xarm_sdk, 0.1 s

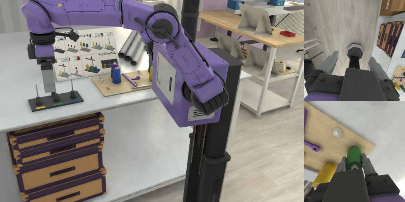R -77 -764 956, 0 0 -100, -63 -77 0, 45. L 555 114 1288, 0 0 -100, 0 -100 0, 94. Base. Camera 532 1013 1689, -29 -83 -48, -95 31 4
right.set_servo_cartesian([-77.3, -763.8, 955.7, 179.9, 0.1, -39.3])
right.set_gripper_position(403)
left.set_servo_cartesian([554.8, 114.3, 1287.7, -180.0, 0.0, 0.0])
left.set_gripper_position(850)
base.move(0.0, 0.0, 0.0)

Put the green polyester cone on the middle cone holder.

right.set_servo_cartesian([-65.4, -759.5, 983.4, 180.0, 0.1, -39.3])
right.set_gripper_position(313)
left.set_servo_cartesian([554.8, 114.2, 1287.8, -180.0, 0.0, 0.0])
